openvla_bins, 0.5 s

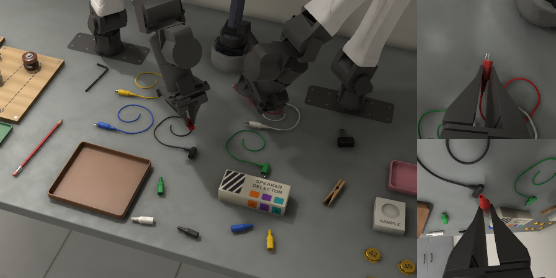R -41 -38 1228, 30 87 40, 89 -40 20, 12. L 72 -118 1346, -44 39 81, 82 -21 54, 12. Camera 938, 3 -69 -73

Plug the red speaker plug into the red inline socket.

143 110 146 130 127 126 24 128 128 128 128 128 128 5
